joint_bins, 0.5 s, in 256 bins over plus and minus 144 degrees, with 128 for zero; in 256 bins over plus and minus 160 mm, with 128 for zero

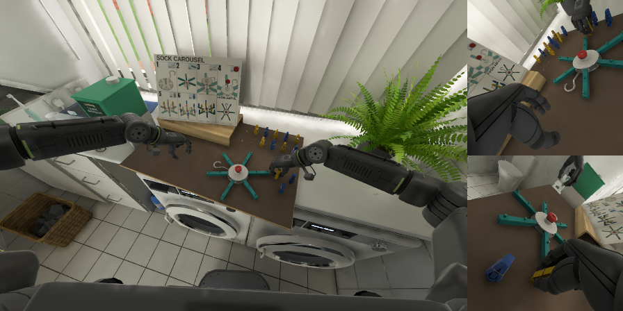R joints 64 54 -84 98 92 -44 -33, 500 -162 39, 0 0 -100, 37 93 0, 8, tips 13 28 106, 20 49 106, 6 49 106, -9 34 56, -18 33 50. L joints 103 60 -121 106 93 -33 -2, 524 220 124, 0 0 -100, -71 70 0, 36, tips 12 -15 104, 20 -63 105, 6 -64 105, -8 -34 55, -18 -33 50. Torso joints 806. Base. Head 2 49. Camera 132 3 583, 65 3 -76, 4 -100 0

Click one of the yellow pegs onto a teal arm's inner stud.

128 128 128 128 128 128 128 0 129 139 123 127 125 126 127 123 125 128 128 125 129 128 125 128 128 128 128 128 128 128 112 128 128 128 128 128 128 128 128 128 128 128 128 128 128 128 128 128 128 128 128 128
